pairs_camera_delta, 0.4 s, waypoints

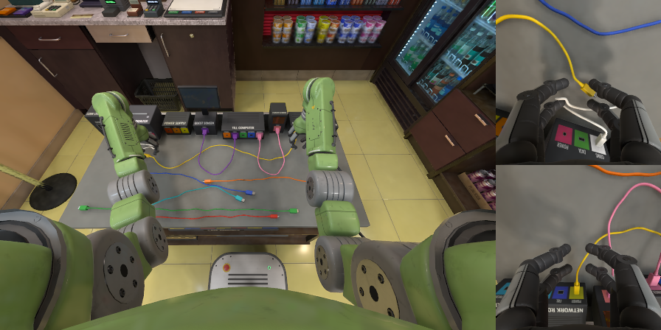R 221 -94 770, 0 54 84, -100 4 -3, 21, tips 18 -18 147, 18 19 147, -18 19 147, -18 -18 147. L -437 -60 785, 0 52 85, -91 35 -21, 29, tips 19 23 146, 18 -22 147, -18 -29 149, -18 23 146. Base. Head 0 58. Camera 673, 0 -53 -85

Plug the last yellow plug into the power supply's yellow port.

R: position x=+0 y=+0 z=+0 thumb thumb_x=+0 thumb_y=+0 thumb_z=+0 index index_x=+0 index_y=+0 index_z=+0 middle middle_x=+0 middle_y=+1 middle_z=+0 ring ring_x=+0 ring_y=+0 ring_z=+0 | L: position x=-28 y=-2 z=-2 rotation rx=-0.3 ry=+6.3 rz=+9.9 grip=+1 thumb thumb_x=+0 thumb_y=+0 thumb_z=+0 index index_x=+0 index_y=-1 index_z=-1 middle middle_x=+0 middle_y=+6 middle_z=-2 ring ring_x=+0 ring_y=+0 ring_z=+0 | base forward=+0 left=+0 turn_left=+0.0 | head pan=-0.2 tilt=-0.1
